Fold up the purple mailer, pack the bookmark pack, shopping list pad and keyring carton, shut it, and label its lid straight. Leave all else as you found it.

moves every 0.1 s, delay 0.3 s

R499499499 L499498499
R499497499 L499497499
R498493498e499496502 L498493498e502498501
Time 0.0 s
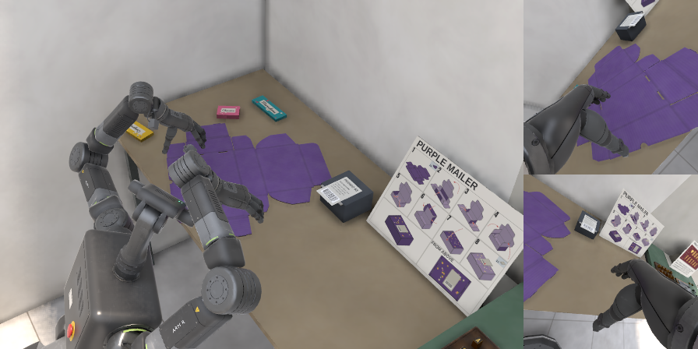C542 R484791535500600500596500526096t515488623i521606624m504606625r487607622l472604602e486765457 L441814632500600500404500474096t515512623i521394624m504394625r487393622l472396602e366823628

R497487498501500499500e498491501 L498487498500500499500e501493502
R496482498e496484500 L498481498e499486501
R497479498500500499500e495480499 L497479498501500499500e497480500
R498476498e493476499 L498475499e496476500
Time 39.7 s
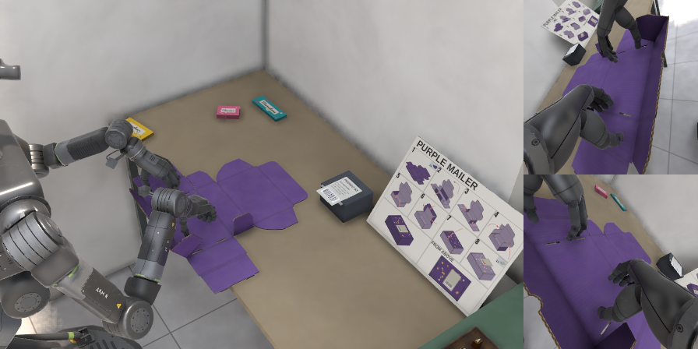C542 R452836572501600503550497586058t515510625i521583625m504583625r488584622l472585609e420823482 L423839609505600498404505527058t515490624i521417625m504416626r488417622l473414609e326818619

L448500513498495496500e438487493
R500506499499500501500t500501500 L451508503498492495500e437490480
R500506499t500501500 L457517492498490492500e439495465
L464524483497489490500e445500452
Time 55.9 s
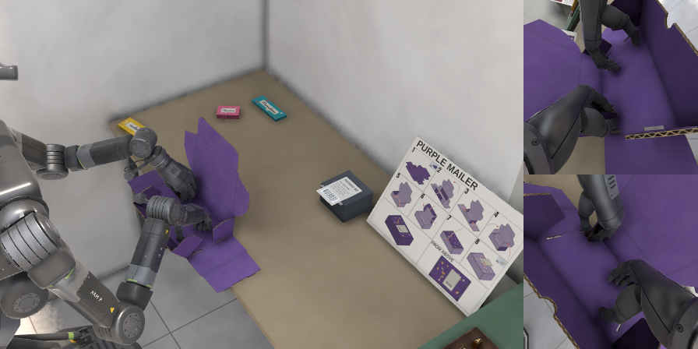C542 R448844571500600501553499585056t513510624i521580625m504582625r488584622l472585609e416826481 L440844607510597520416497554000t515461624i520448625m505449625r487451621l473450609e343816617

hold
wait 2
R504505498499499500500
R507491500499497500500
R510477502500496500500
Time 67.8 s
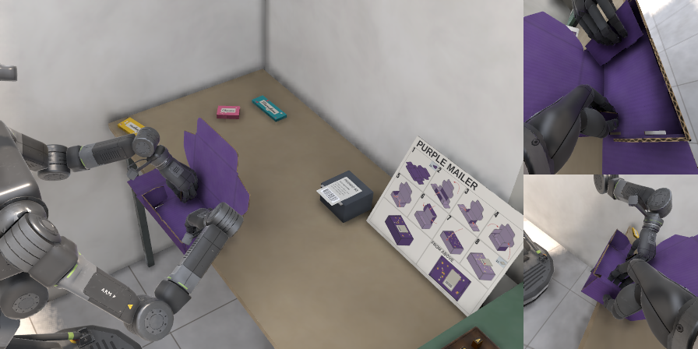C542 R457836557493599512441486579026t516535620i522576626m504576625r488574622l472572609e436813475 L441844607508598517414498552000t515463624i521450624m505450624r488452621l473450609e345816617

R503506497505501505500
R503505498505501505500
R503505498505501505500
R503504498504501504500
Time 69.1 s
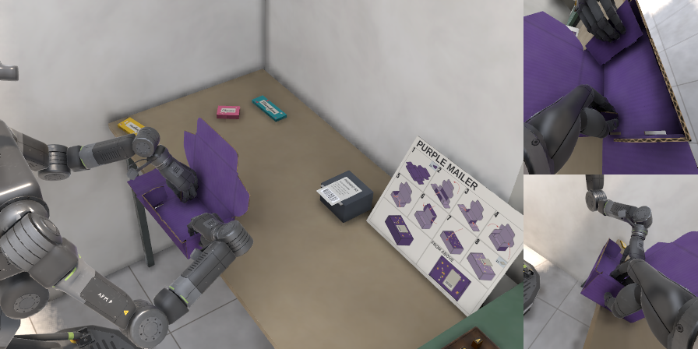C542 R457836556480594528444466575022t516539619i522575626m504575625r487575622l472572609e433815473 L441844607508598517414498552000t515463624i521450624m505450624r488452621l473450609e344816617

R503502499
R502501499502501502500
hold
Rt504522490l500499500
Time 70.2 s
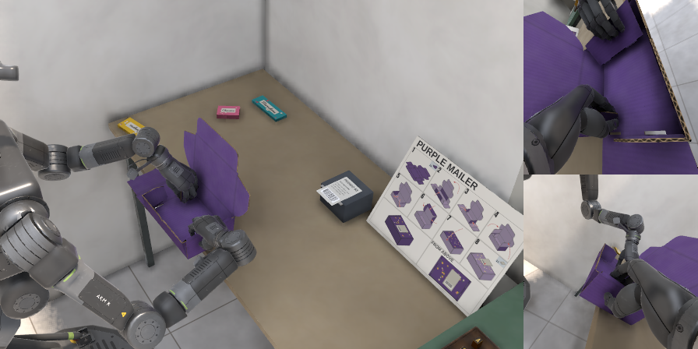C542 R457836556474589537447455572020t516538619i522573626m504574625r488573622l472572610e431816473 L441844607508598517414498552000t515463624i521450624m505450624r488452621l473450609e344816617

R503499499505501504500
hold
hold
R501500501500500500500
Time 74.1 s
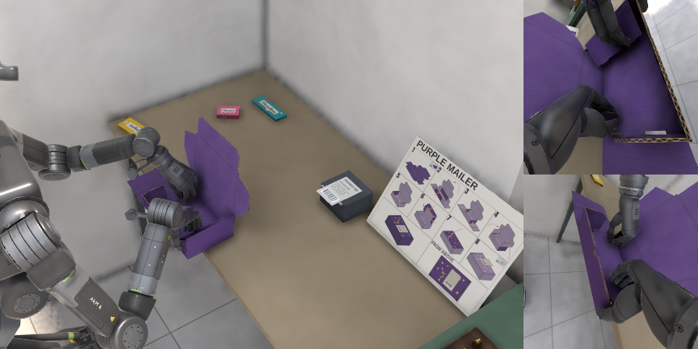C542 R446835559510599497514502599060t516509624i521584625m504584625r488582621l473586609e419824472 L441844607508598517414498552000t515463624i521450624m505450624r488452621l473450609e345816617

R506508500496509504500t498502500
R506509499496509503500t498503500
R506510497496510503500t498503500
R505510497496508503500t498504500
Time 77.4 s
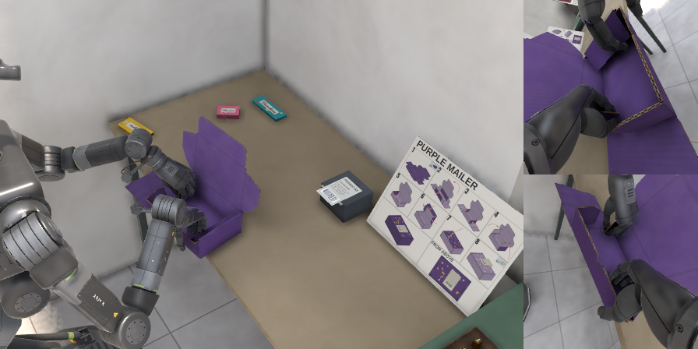C542 R448837559505600492522507597058t515511625i521583625m504583625r488585621l473586609e420824476 L440842608517596523414502552000t516462624i521449624m504449625r488449621l473446609e339818617

R498500498
hold
Rr500498500 L500499499
L500503499500500501500
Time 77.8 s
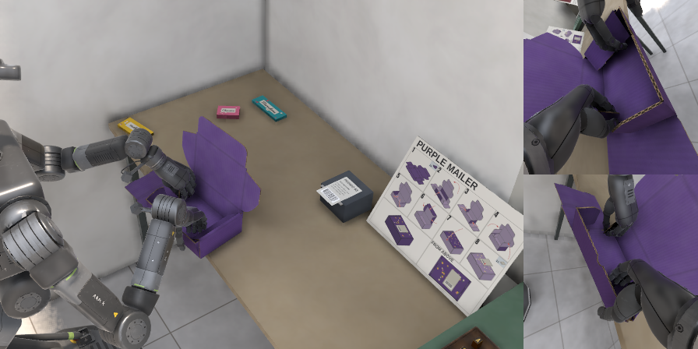C542 R448837559505600492522507597058t515510625i521583625m504583625r488586621l473586609e420824476 L440842608517596523414502552000t516462624i521449624m505449625r488449621l473446609e339818617

Rr500498500 L500508499499500503500
Rr500498500 L500512499499500503500
Rr500498500 L500515499499500504500
R501502499499503501500 L500516500499500504500
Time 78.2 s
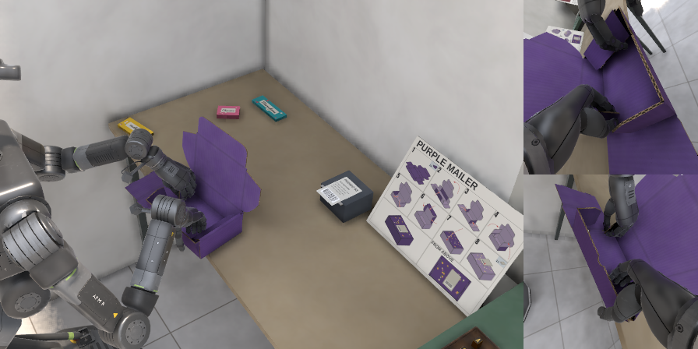C542 R447837559505600492522507597058t515510625i521583625m504583625r488585621l473586609e419824475 L440842607516596523414502552000t516462624i521449624m505449625r488449621l473446609e340818617

R502504499498506502500r500498500 L499520501499500505500t500484494i500507497m500505498l500501500
R504506500498507502500 L498521501t501481492m500503499
R505507500498507502500
R504505500498505501500
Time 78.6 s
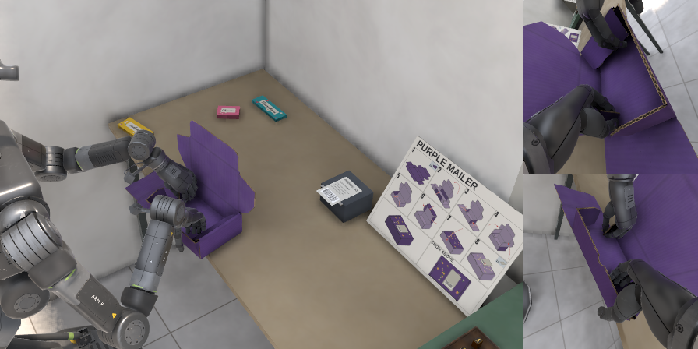C542 R447837559505600492524507597058t515510625i521583625m504583625r488584621l473586609e419824475 L441844607513597522414500552000t516462624i521450624m505450624r488450620l473446609e341817616

hold
hold
R506499500501494500500r499499501
R510497500502487498500
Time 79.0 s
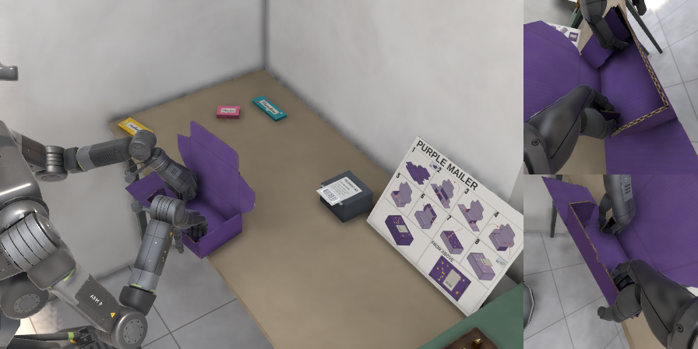C542 R448839558502599489532510594058t515510625i521583625m504583625r488584621l473586609e418825477 L441844607512597521414500551000t516463624i521450623m505451624r488450620l473448609e342817616

R513496500503483497500
R512495500503483497500r498500500
R514496502502488498500
R514497503
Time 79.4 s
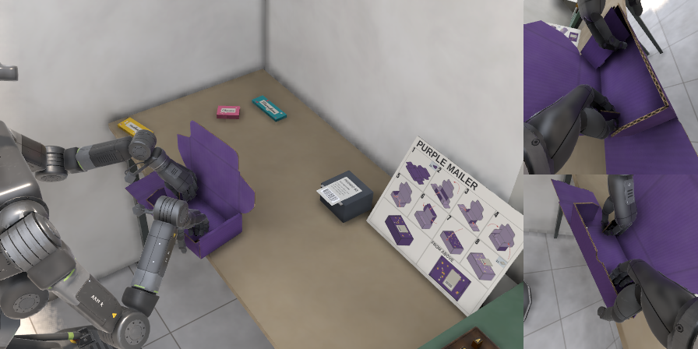C542 R449838558506599491521507597058t515510625i521583625m504583625r488583622l473586609e420824475 L441844607512597521414500551000t516463624i521450623m505451624r488450620l473448609e342817616

R511501502499501501500
R507503501498505502500
R505504500497506502500r500499500
R505505500497507502500
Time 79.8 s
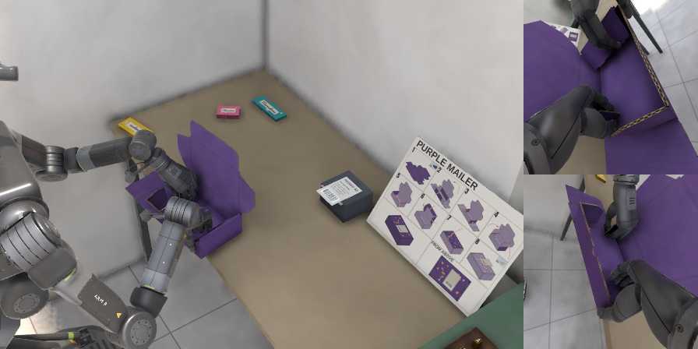C542 R454837559509599495508505600059t516510625i521583625m504583625r487584622l473586609e425821474 L441844607512597521414499551000t516463623i521450623m505451624r488450620l473448609e342817616

R505506500497507503500t497501499
R505506500497507503500
R504506499498505502500r500499500
Rt498502500l499500500
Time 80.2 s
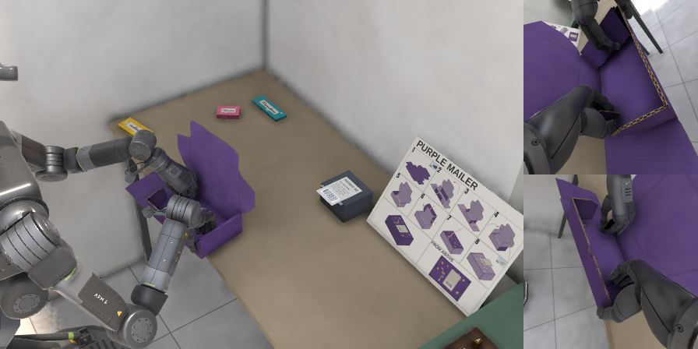C542 R455838559506599491516508598059t516509625i521583625m504583625r487584622l473586609e425821475 L441844607512597521414500551000t516463623i521450623m505451624r488450620l473448609e342817616

Rr499499500
Rl498499500
Rt499503500
R503503499500498500500r498498500l498498501
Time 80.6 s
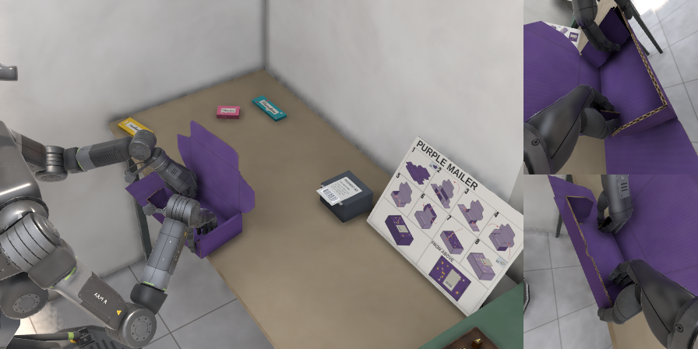C542 R455838559504599490520509598059t515509624i521583625m504583625r488585621l474587609e424821476 L441844607512597521414500551000t516463623i521450623m505451624r488450620l473448609e342817616

R502499499502493499500t499503501l498498501
R501495500504489497500l498498501
R500492501505487496500
R500493502504489497500
R503496504502494499500l501501500
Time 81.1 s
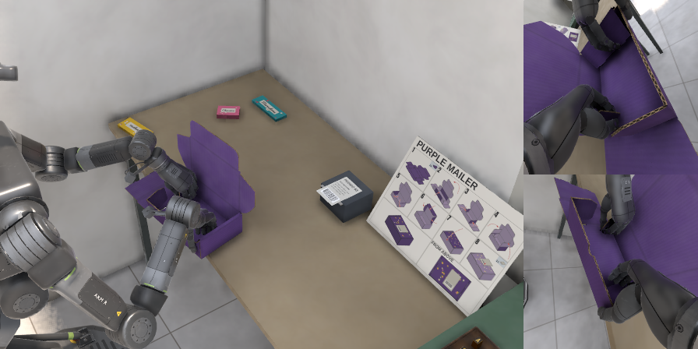C542 R455838559506600492513507599058t515510624i521583625m504583625r487585621l472586609e425821475 L441844607512597521414500551000t516463623i521450623m505451624r488450620l473448609e342817616

R505500505500500501500
R505503504497504502500
R505506502495507503500t498503499r500499501
R505507501495509503500
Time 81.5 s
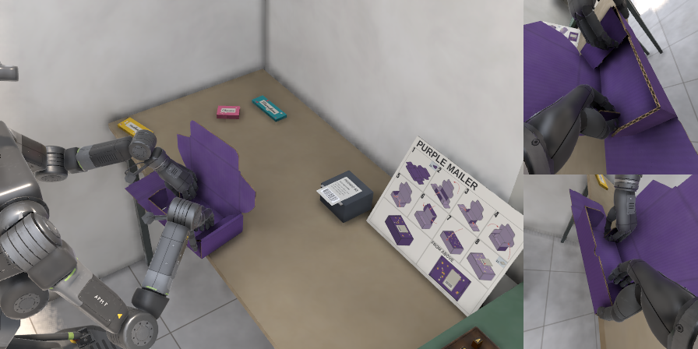C542 R455835559511599498502502600058t516510625i521583625m504583625r487583621l472586610e426820472 L441844607512597521414499551000t516463623i521450623m505451624r488450620l473448609e342817616

R505508500496510503500r500500501
R505508500497510503500
R504507500497508502500t498502500r501500500
Rt498502500
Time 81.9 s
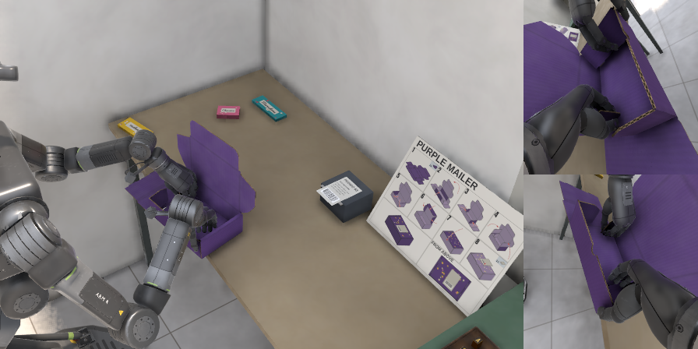C542 R456837559507599492511507599058t515510624i521583625m504583625r487583622l472586610e426820475 L441844607512597521414500551000t516463623i521450623m505451624r488450620l473448609e342817616

R502502500499501501500r500500499l499499500
Rr500501499
Rt499501500r500501500l498499500
R502502501
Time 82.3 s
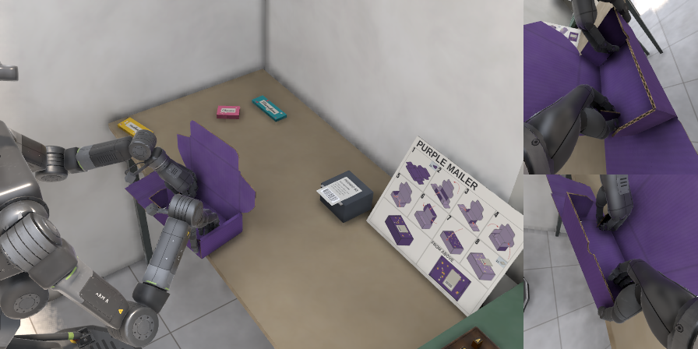C542 R457839559504599489520510597057t514511624i521583625m504583625r488583622l474587609e426821477 L441844607512597521414500551000t516463623i521450623m505451624r488450620l473448609e342817616

Rl498498500
hold
R503501500500502500500l498498500
R504501500500504501500
R505501500500505501500t499500500l498497501
R505501499500504500500t500499500i500502500m500502500r500502500l497498501
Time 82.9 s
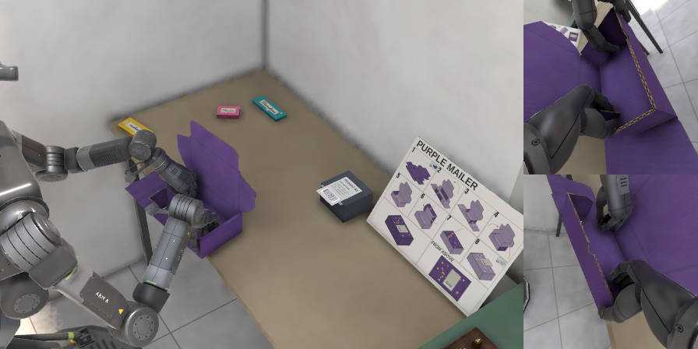C542 R457839559504599489520510598058t514511624i521583625m504583625r488584622l473587609e426821477 L441844607512597521414500551000t516463623i521450623m505451624r488450620l473448609e342817616

R505502497503499499500t500498500l497497501
R506503494505492499500t500497500i500503500m500502500r500502500l496501501
R506503492507488499500t500497500m500502500r500502500l496500501
R506503492507487499500t500501500i500499500m500499500r500499500l496498501e498500483
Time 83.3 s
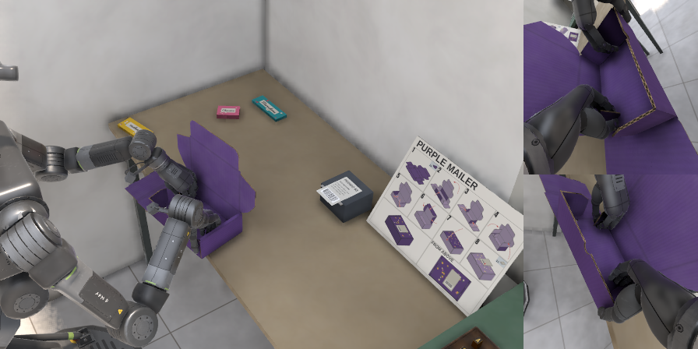C542 R457839559503599489524510597059t515510624i521584625m504584625r488585622l474587609e425821477 L441844607512597521414500551000t516463623i521450623m505451624r488450620l473448609e342817616

R507503493505485500500e503497488
R509502494502482500500t500503500i500497500m500498500r500498500l498497501e510493493
R510501495500481500500t500504500r500497500l500498500
R510500496500481501500t501514499i500493500m500497500r500495500
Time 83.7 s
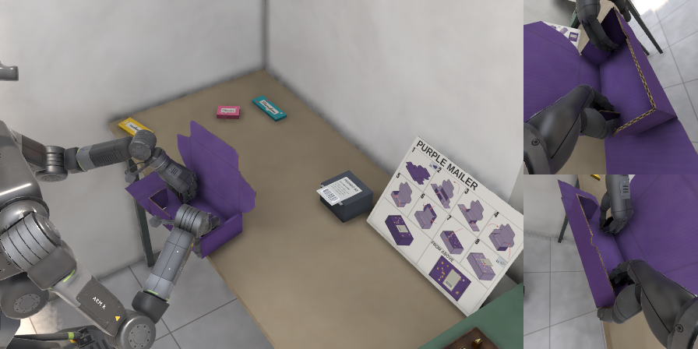C542 R458840557505600498510502600063t515508624i521586625m504586625r488587622l473589609e425821471 L441844607512597521414500551000t516463623i521450623m505451624r488450620l473448609e342817616

R510500497500481501500t502527496i500486499m500492499r500495500l499498501
R509500498500481501500t502530493i500483498m500490499l499497501
R508500499500481500500t502527491i500483496m500488498r500495499l499498501
R508500499500480500500t499486503i500504501m500500501r500500499l499501500
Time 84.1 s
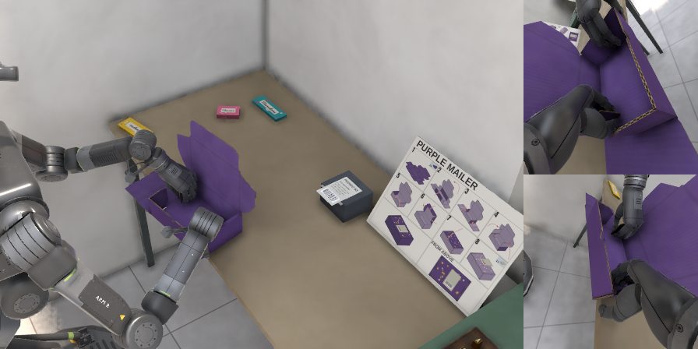C542 R462840555505600501480500598048t515518624i521579625m504583625r488583622l474588609e430817469 L441844607512597521414500551000t516463623i521450623m505451624r488450620l473448609e342817616

R507500501500480501500t498479505m500500501r500494500l500493500
R507499501499480502500t498480505i500506502m500498502r500492500l500487499
R507500501498481503500t499495501
R507500501498482502500t500503500i500498500m500501500r500501500l499504499
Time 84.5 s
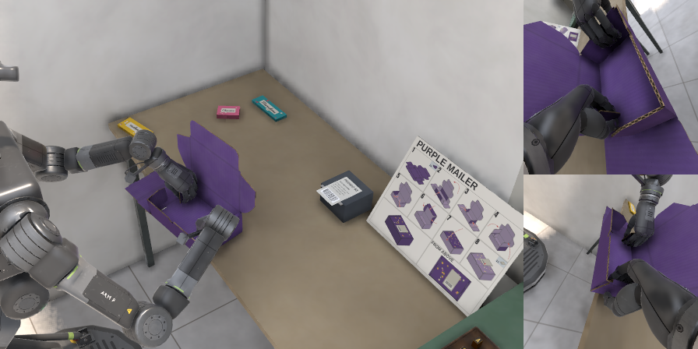C542 R464840554505600503457500590016t517539620i521567624m504573624r488579621l473586610e435813471 L441844607512597521414499551000t516463623i521450623m505451624r488450620l473448609e342817616

R504500502499488502500t501505499m500498499r500499500l500502500
R501500503t501515497i500492498m500495498r500498500l500495500
R499500504t502526492i500485496m500491497r500496499l500490500
R499500504500501502500t503527490i500483495m500491497r500496499
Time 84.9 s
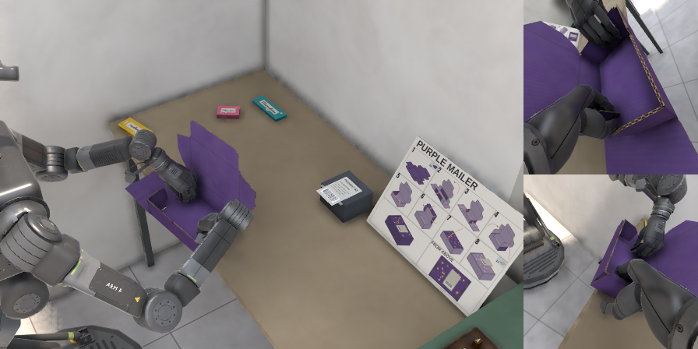C542 R466840554502600502434500575037t515521624i521573626m504573626r488574622l473576609e441808477 L441844607512597521414499551000t516463623i521450623m505451624r488450620l473448609e342817616

R500500504t503523489i499484495m500492498r500495499
R500500504501500502500t503518490i499486495
R498499505r500496500
R498499505501500502500t503522489i500481494m500491498r500497500l500496500
